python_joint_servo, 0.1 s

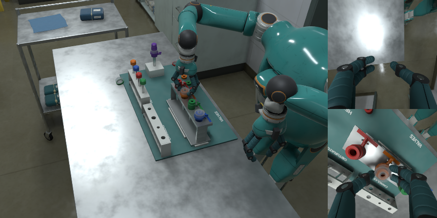R joints 96 59 -67 106 -83 94 116, 451 -141 151, 0 0 -100, -68 73 0, 31, tips 0 -24 145, 12 23 146, -12 24 146. L joints 95 92 -58 111 -70 102 -145, 401 337 251, 1 0 -100, -99 17 -1, 34, tips 0 26 145, 12 -25 147, -12 -25 146. Torso joints 465. Base. Camera 857 822 945, -23 -72 -65, -95 31 0
right.servo_j([1.674, 1.021, -1.161, 1.858, -1.454, 1.640, 2.031])
right.gripper.move(0.031)
right.move_thumb(0.000, -0.024, 0.145)
right.move_index(0.012, 0.023, 0.146)
right.move_middle(-0.012, 0.024, 0.146)
left.servo_j([1.657, 1.611, -1.019, 1.942, -1.225, 1.774, -2.534])
left.gripper.move(0.034)
left.move_thumb(0.000, 0.026, 0.145)
left.move_index(0.012, -0.025, 0.147)
left.move_middle(-0.012, -0.025, 0.146)
torso.move(0.465)
base.move(0.000, 0.000, 0.000)

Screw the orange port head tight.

right.servo_j([1.689, 1.027, -1.179, 1.859, -1.445, 1.627, 1.959])
right.gripper.move(0.016)
right.move_thumb(0.000, -0.010, 0.140)
right.move_index(0.012, 0.012, 0.143)
right.move_middle(-0.012, 0.014, 0.143)
left.servo_j([1.658, 1.612, -1.018, 1.942, -1.224, 1.775, -2.533])
left.move_index(0.012, -0.025, 0.146)
